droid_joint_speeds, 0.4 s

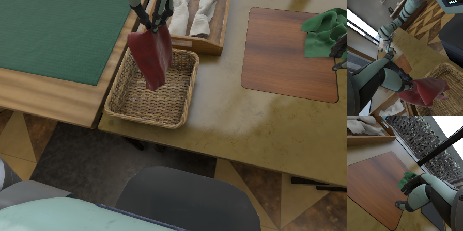R joints 49 70 -23 122 84 -101 83, 536 -271 122, -1 0 -100, 100 -1 -1, 25, tips 13 20 104, 18 58 105, 3 58 105. L joints 80 69 -34 119 139 -94 14, 434 127 248, -1 2 -100, -9 100 2, 0, tips 12 -29 105, 19 -39 104, 3 -41 105. Torso joints 144. Base. Head 14 54. Camera 192 18 475, 33 14 -93, 24 -97 -6

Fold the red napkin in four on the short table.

[0.00, 0.00, 0.00, 0.00, 0.00, 0.00, 0.00, 0.69, 0.000, 0.000, 0.000, 0.000, 0.000, 0.000, 0.000, 0.000, 0.000, 0.36, -0.29, -0.33, -0.10, -0.34, 0.02, 0.54, 1.00, 0.000, 0.000, 0.000, 0.000, 0.000, 0.000, 0.000, 0.000, 0.000, 0.000, 0.000, 0.000, 0.000, 0.00, 0.00]
